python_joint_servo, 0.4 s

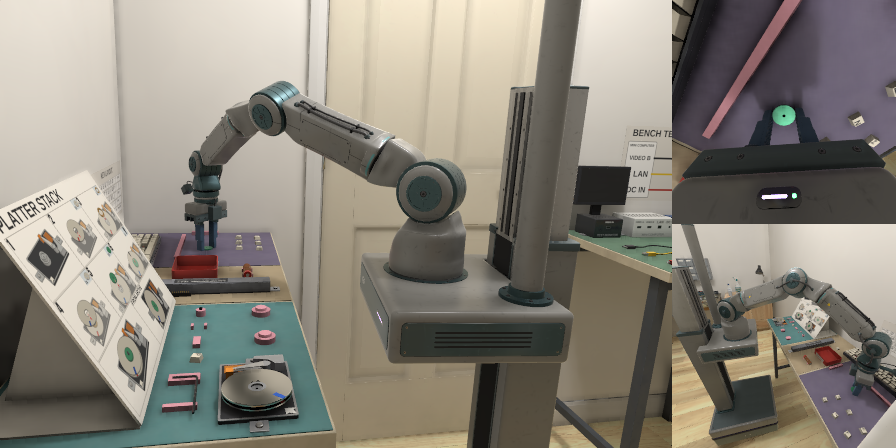R joints 30 63 -25 63 27 59 -17, 552 -444 15, 0 0 -100, -64 -77 0, 32. Torso joints 500. Base. Camera 336 955 391, -10 -97 -22, -100 9 4
arm.servo_j([0.518, 1.107, -0.442, 1.097, 0.463, 1.028, -0.288])
arm.gripper.move(0.032)
torso.move(0.500)
base.move(0.000, 0.000, 0.000)

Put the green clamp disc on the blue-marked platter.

arm.servo_j([0.482, 1.004, -0.449, 1.186, 0.437, 1.042, -0.302])
arm.gripper.move(0.026)
